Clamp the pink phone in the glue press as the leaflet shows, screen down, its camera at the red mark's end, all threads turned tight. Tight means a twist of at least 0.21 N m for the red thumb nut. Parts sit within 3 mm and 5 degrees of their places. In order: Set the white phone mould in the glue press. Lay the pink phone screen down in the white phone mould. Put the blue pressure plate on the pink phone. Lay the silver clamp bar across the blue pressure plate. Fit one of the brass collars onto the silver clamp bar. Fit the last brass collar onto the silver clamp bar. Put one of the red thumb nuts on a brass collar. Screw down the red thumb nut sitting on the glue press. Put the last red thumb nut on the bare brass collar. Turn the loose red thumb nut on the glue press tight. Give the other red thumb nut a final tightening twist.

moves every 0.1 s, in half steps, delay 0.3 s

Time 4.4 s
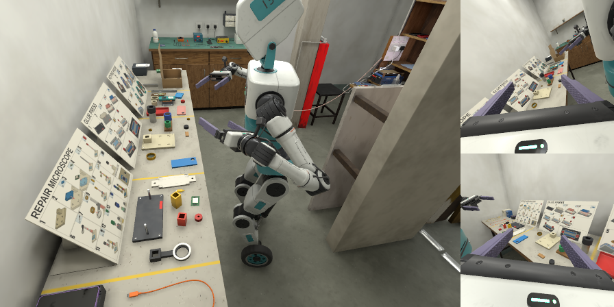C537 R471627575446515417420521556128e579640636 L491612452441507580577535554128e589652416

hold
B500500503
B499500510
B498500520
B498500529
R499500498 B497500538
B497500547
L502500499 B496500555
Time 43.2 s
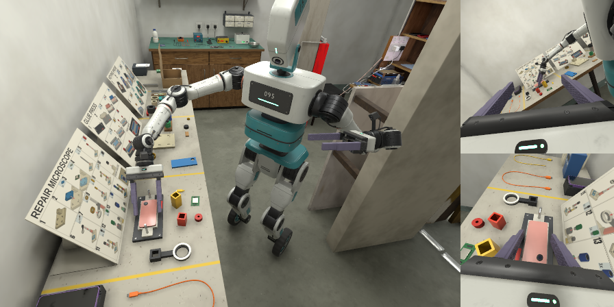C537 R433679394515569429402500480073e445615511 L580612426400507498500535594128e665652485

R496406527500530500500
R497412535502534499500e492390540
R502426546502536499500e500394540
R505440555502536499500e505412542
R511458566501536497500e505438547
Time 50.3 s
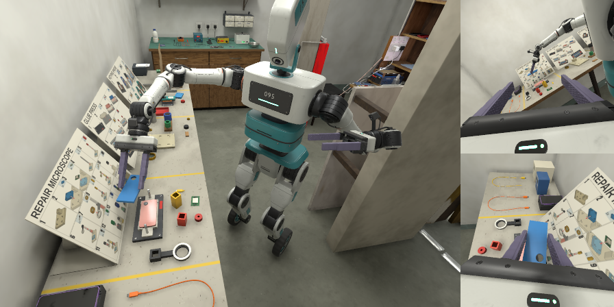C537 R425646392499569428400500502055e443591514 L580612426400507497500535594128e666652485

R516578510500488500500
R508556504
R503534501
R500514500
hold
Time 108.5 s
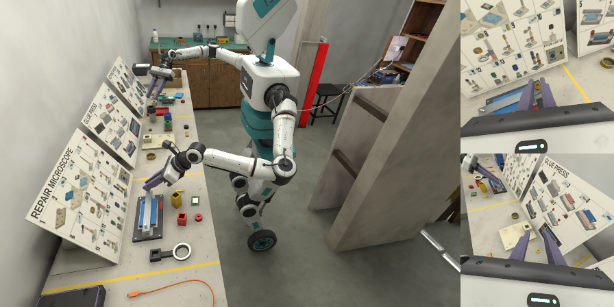C537 R400637552470564429408500539039e478597648 L426668418426567503505500600017e551630406

L501508497
L503508497
L506508498
L506508500
L507508502
L504508505
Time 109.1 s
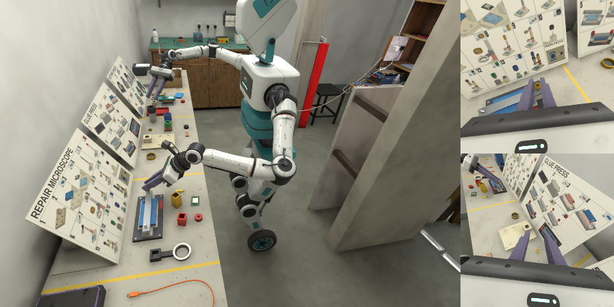C537 R400638552470564429408500539039e478597649 L426668418426567503505500600017e550630407

hold
L497508505
L497508503
L496508499
L497506497
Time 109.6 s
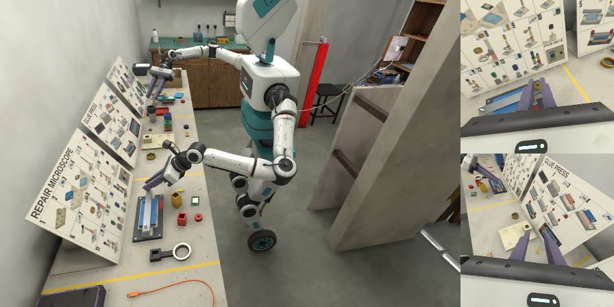C537 R400637552470564429408500539039e478597648 L427668418426567503504500600017e551630406

L499508496
L501508497
L504508499
hold
L504508499
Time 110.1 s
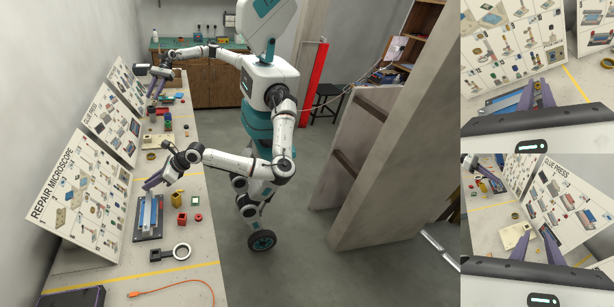C537 R400637552470564429408500539039e478597649 L426668418426567503505500600017e550631407

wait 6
L504510499
hold
hold
L504500499
L504492499
L502484499499500504500
L504482501502500512500
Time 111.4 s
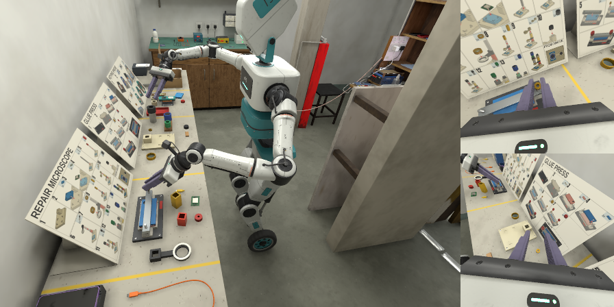C537 R400637552470564429408500539039e478597648 L426668418425566503505500600017e551630407

L506490500502500512500
L504498501501500510500
hold
L501500502
hold
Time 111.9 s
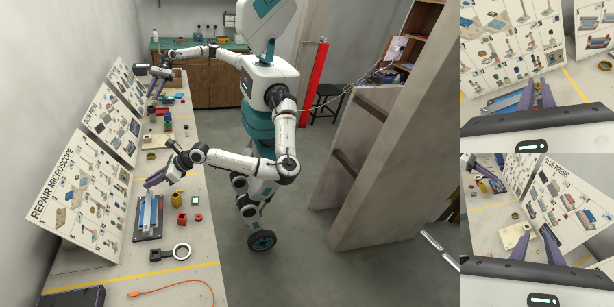C537 R400637552470564429408500539039e478597648 L427665418422563504504500600017e554629406

hold
L500500500
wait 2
L497506499
L494512500
L496514501
L498512501
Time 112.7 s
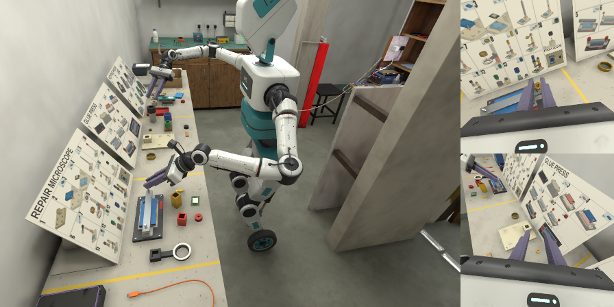C537 R400638552470564429408500539039e478597648 L428665418421561504504500600017e556628405

L499508498
L499506498
L499508498
hold
hold
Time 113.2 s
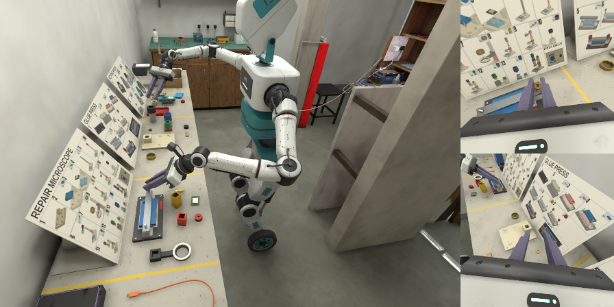C537 R400637552470564429408500539039e478597648 L427668418420561504504499600017e555630406

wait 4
L501508496
hold
hold
L501508496
hold
L503508497
L504508499
L503508501
L501508502
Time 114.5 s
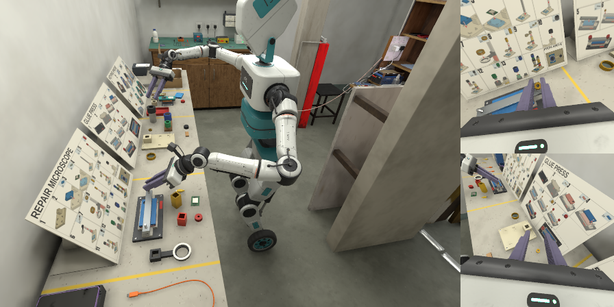C537 R400637552470564429408500539039e478597649 L427668418420560504505499600017e555630406

L499508503
hold
L498508501
L497508499
hold
